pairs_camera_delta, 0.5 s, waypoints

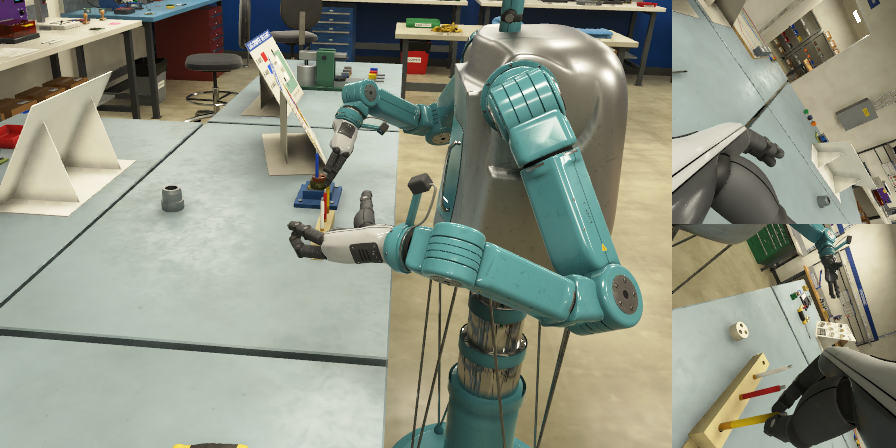R -17 -102 1467, -41 86 30, -9 29 -95, 0, tips 15 38 125, 16 57 126, 7 44 67. L -7 -15 940, -27 -44 85, 90 -42 7, 96, tips 15 12 123, 21 -106 124, 4 -106 125. Base. Camera 619, 2 -91 -41

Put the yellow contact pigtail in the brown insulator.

R: position x=+1 y=-87 z=-29 grip=+1 thumb thumb_x=+1 thumb_y=+5 thumb_z=-1 index index_x=+1 index_y=-5 index_z=-1 middle middle_x=+0 middle_y=+0 middle_z=+1 | L: position x=+0 y=+0 z=+0 | base forward=+0 left=+0 turn_left=+0.0
